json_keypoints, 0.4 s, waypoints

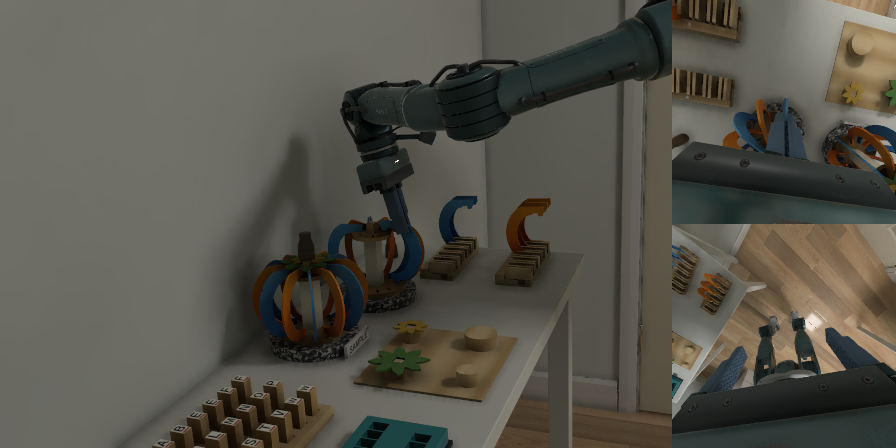R 345 -72 406, 0 0 -100, 0 -100 0, 110. L 438 465 136, -21 -14 -97, -58 82 0, 2. Base. Camera -688 1134 518, 87 -42 -27, -46 -89 -8
{"right": {"points": [345.3, -72.5, 526.1, 345.4, -7.4, 406.1, 345.3, -137.4, 406.1]}, "left": {"points": [463.5, 482.0, 251.9, 431.7, 473.7, 136.0, 444.5, 455.6, 135.9]}, "base": [0.0, 0.0, 0.000]}

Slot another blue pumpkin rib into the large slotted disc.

{"right": {"points": [345.2, -72.5, 526.1, 345.3, -7.5, 406.1, 345.2, -137.5, 406.0]}, "left": {"points": [463.4, 482.3, 248.1, 432.1, 473.2, 132.2, 443.8, 456.7, 132.1]}}
